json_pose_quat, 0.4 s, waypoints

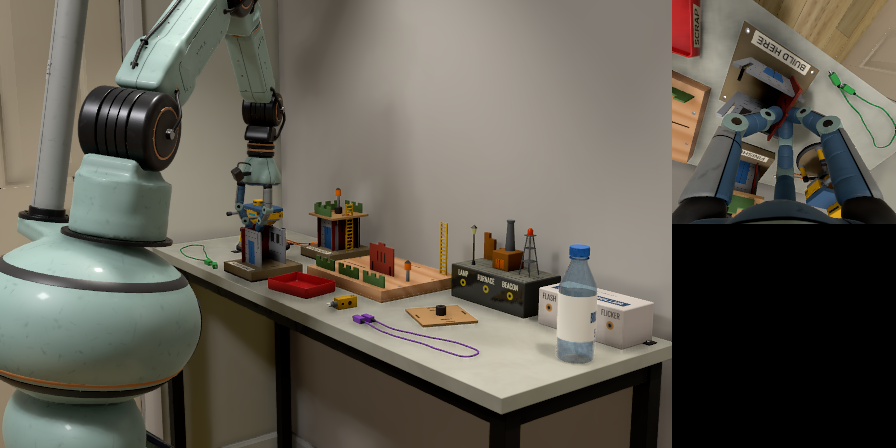R 364 361 786, -8 1 -100, -1 100 1, 4, tips 0 -10 146, 7 7 147, -7 7 147. Camera -487 -1235 1121, 54 82 -18, 83 -55 -1
{"arm": {"position": [0.364, 0.361, 0.786], "rotation": [0.042, 0.005, -0.999, -0.003], "gripper": 0.004, "thumb": [0.000, -0.010, 0.146], "index": [0.007, 0.007, 0.147], "middle": [-0.007, 0.007, 0.147]}}

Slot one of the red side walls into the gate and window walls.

{"arm": {"gripper": 0.021, "thumb": [0.000, -0.018, 0.146], "index": [0.016, 0.009, 0.147], "middle": [-0.015, 0.009, 0.146]}}
